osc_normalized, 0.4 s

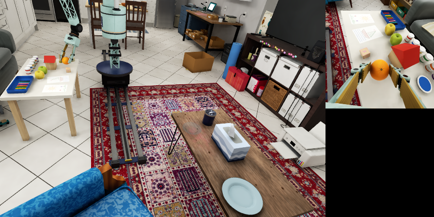R 512 537 83, 36 44 -82, 86 -50 12, 72. Base. Camera 162 2594 887, -28 -78 -56, -96 27 12

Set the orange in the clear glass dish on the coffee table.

[-0.152, 0.101, 0.219, 0.024, -0.022, -0.033, 0.21, 0.000, 0.000, 0.000]
